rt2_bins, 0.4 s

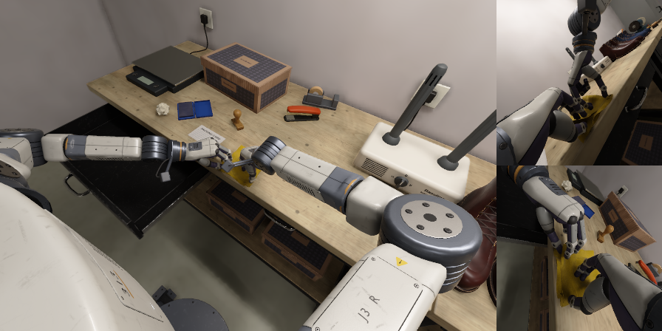R 542 77 916, 1 0 -100, 57 82 1, 37, tips 15 21 125, 24 73 126, 6 73 126, -10 40 66, -22 39 60. L 517 157 923, 46 -41 -79, -59 52 -62, 7, tips 15 -36 124, 24 -57 126, 6 -58 125, -10 -40 62, -21 -39 57. Base. Camera 166 -186 1510, 52 37 -77, 61 -79 3

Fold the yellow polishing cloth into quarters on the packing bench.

0 128 128 128 128 128 128 154 128 128 128 129 128 128 128 128 128 128 128 128 128 128 128 129 131 129 128 128 128 212 128 129 128 128 128 127 128 128 128 128 128 130 128 128 129 128 128 128
